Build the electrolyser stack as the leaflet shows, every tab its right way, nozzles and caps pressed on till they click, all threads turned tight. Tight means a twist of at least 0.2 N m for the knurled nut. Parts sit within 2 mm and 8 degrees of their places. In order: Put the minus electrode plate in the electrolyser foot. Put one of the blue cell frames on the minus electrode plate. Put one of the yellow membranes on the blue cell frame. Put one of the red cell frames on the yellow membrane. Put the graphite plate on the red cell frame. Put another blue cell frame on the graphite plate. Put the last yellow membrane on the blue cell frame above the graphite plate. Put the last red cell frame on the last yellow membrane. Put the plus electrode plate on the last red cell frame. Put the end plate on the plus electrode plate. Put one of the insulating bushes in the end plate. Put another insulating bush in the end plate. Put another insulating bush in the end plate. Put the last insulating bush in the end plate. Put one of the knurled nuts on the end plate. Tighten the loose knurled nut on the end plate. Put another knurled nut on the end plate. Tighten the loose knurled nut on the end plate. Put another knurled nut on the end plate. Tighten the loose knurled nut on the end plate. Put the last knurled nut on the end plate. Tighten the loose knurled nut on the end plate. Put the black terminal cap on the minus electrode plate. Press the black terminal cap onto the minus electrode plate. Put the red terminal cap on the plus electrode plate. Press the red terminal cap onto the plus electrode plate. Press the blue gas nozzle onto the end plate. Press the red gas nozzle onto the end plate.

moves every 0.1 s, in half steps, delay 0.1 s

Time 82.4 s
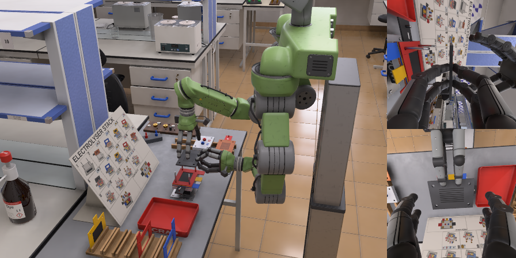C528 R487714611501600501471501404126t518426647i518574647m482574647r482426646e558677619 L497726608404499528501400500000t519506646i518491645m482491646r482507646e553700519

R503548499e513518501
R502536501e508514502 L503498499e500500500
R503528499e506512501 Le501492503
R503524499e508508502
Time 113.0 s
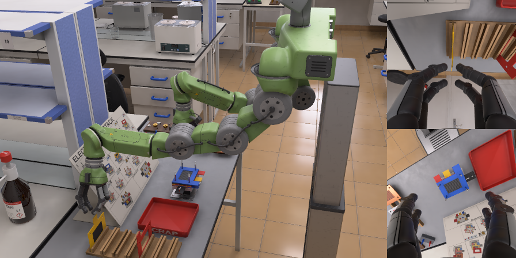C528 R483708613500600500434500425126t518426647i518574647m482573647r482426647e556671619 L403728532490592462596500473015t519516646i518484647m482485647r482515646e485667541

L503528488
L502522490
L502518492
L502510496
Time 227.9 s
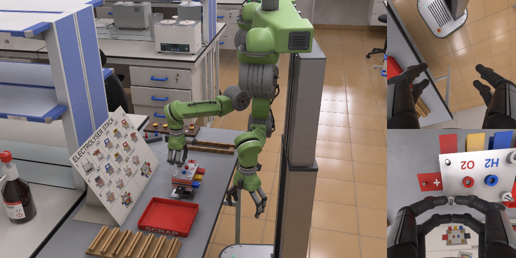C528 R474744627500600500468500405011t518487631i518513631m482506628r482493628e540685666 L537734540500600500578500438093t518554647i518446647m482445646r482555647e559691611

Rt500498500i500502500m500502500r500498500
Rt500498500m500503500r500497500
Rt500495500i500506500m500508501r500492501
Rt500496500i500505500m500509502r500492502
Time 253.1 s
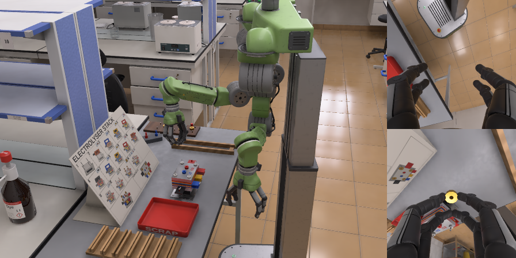C528 R474731649509598482578505563018t518483647i518517647m482507643r482495643e542684673 L537734540500600500578500438093t518554647i518446647m482445646r482555647e559690612

R551488380493450501500
R551490380495450502500
R551492380497448503500
R548498381499446506500
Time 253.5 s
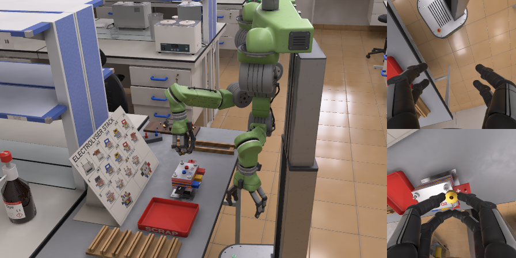C528 R484728624513598483550508586018t518483647i518517647m482507643r482495643e543683669 L537734540500600500578500438093t518554647i518446647m482445646r482555647e559690612

R541504387507448510500
R534512399514450513500
R523514422514460513500
R513512449510474511500
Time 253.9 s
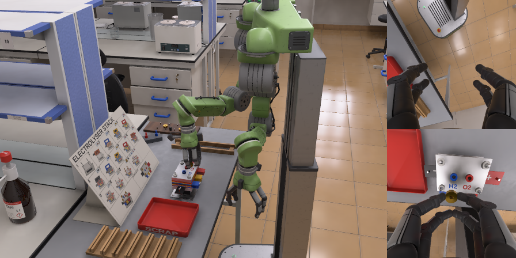C528 R492730602510599496515503599018t518483647i518517647m482507643r482495643e539683660 L537734540500600500578500438093t518554647i518446647m482445646r482555647e559690612

R507508475506486507500
hold
hold
Rt500514494i500478490
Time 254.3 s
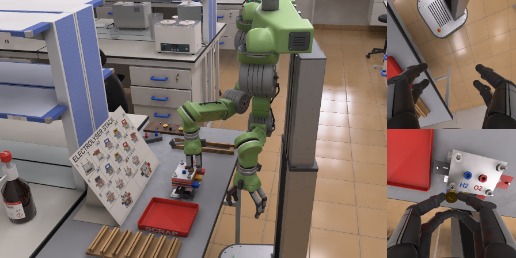C528 R493731598506600500506499600018t518483647i518517647m482507643r482495643e538684654 L537734540500600500578500438093t518554647i518446647m482445646r482555647e559690612

hold
hold
R501500503
hold
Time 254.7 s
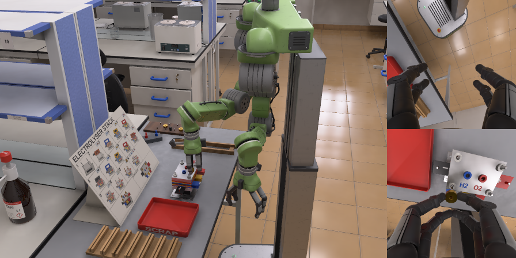C528 R493731598506600500506500600018t518483647i518517646m482507643r482495643e538684655 L537734540500600500578500438093t518554647i518446647m482445646r482555647e559690612

Rt500515494i500477490m500490496r500510495
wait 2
R492504503
R482510505
R485514504
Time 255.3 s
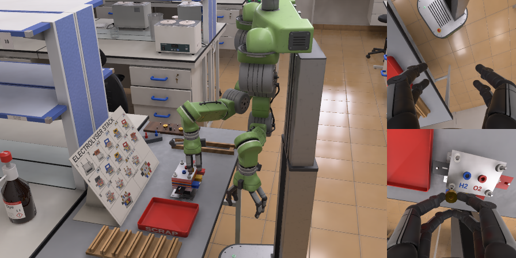C528 R492732598506600500506500600018t518483647i518517646m482507643r482495643e538684655 L537734540500600500578500438093t518554647i518446647m482445646r482555647e559690612

R495516502
R502516501
R502512501
R502506501i500478491m500491496r500509496
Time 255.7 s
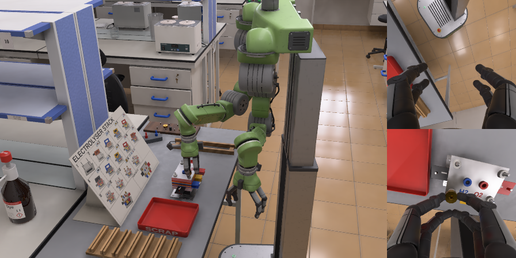C528 R490736599507600500506499600018t518483647i518517646m482507643r482495643e537686655 L537734540500600500578500438093t518554647i518446647m482445646r482555647e559690612

hold
hold
hold
R500502500500518500500
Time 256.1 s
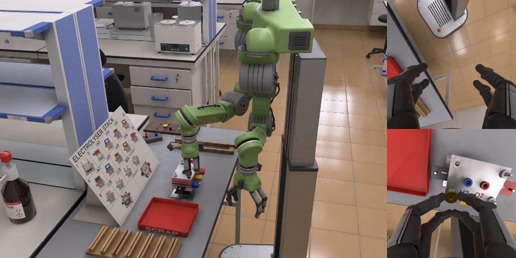C528 R490736599506600500506500600018t518483647i518517646m482507643r482495643e537686655 L538734540500600500578500438093t518554647i518446647m482445646r482555647e559690612

R502502496500538500500
R499500493500570500500t500514494m500492496
R496500489500598500500
R492502490500612500500i500479491
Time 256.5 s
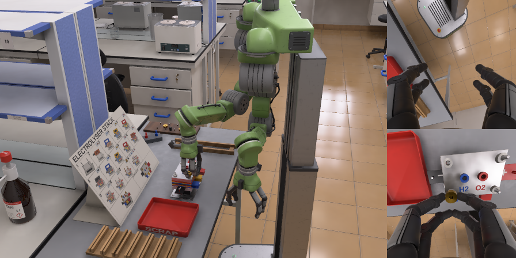C528 R489736597506600497552500586018t518483647i518517646m482507643r482495643e537685655 L537734540500600500578500438093t518554647i518446647m482445646r482555647e559690612

R489502490500612500500i500478491r500509495
R487500494500612500500
R486500496499614502500t501515494i500477490m500491495r500510495
R485500500499614502500e501496503
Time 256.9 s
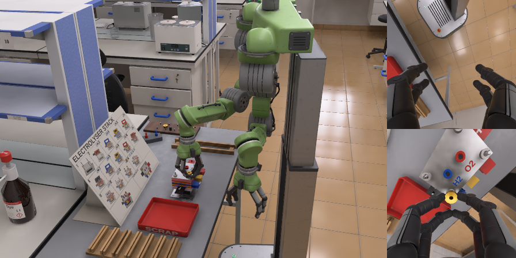C528 R487736595501600494598500519018t518483646i518517646m482507643r482495643e537682655 L538734540500600500578500438093t518554647i518446647m482445646r482555647e559690612

R483500503498614499500m500490495e499496502
R484500506498614499500t500516494r500511495
R487500509499614502500i500476489r500511494
R488500512499614502500
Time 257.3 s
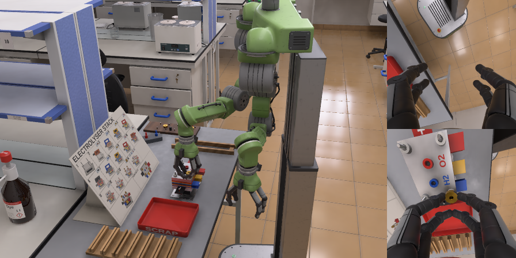C528 R483736595497600494586500449018t518483646i518517646m482507642r482495643e537681655 L538734540500600500578500438093t518554647i518446647m482445646r482555647e559690612

R491500515500612500500
R494500517500612500500
R496500518500614500500t500515494i500477490r500510495
R501500518500614500500
